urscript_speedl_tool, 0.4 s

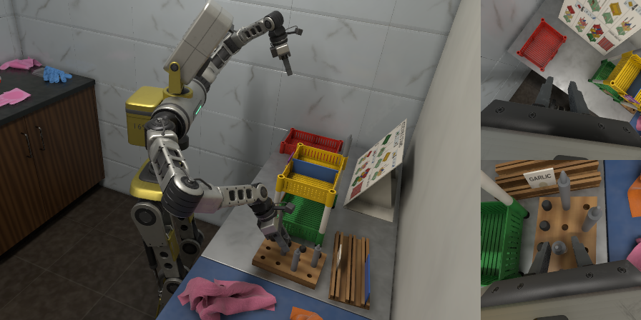R 221 863 921, 56 82 -10, -17 -1 -99, 40. L 241 496 1536, 42 91 1, 3 0 -100, 30. Base. Camera 936, 4 52 85, 100 -9 0

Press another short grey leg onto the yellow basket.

speedl(in_tool([-0.002, -0.001, 0.004, 0.00, 0.00, 0.00]), a=5) # right
rq_move(255) # right
speedl(in_tool([0.000, 0.000, 0.000, 0.00, 0.00, 0.00]), a=5) # left
rq_move(186) # left
set_base([0.000, 0.000, 0.000])
